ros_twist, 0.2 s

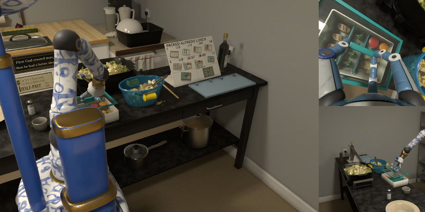R 471 -259 959, 62 -3 -78, -1 -100 3, 39, tips 0 -61 147, 6 9 145, -6 9 145. Base. Camera -855 180 1690, 73 -47 -50, -53 -85 2

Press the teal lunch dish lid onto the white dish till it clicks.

twist: {linear: {x: -0.004, y: -0.016, z: -0.072}, angular: {x: -0.04, y: 0.01, z: -0.04}}
gripper: {position: 0.024}
thumb: {thumb_x: 0.000, thumb_y: 0.000, thumb_z: 0.000}
index: {index_x: 0.000, index_y: 0.000, index_z: 0.000}
middle: {middle_x: 0.000, middle_y: 0.000, middle_z: 0.000}
cmd_vel: {linear: {x: 0.000, y: 0.000}, angular: {z: 0.00}}
